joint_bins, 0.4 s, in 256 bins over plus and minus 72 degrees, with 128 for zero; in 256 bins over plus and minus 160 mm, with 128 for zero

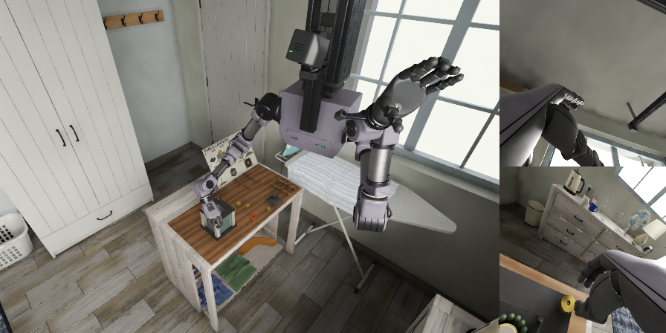R joints -13 32 93 69 -69 -79, 317 -361 177, 0 0 -100, 34 94 0, 31, tips 11 27 123, 23 73 125, 5 73 125, -11 40 66, -27 38 60. L joints 65 18 125 150 55 -150, 512 331 1127, 86 44 25, 36 -18 -91, 96, tips 15 12 123, 26 -105 124, 5 -106 125, -16 -106 122, -40 -102 103. Torso joints 760. Base. Camera 1057 333 1322, -67 -43 -61, -54 84 0

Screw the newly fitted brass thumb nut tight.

123 132 129 133 132 126 113 130 125 128 128 128 128 128 128 128 128 128 128 128 128 128 128 128 128 128 128 128 255 128 128 128 128 128 128 128 128 128 128 128 128 128 128 128 128 128 128 128
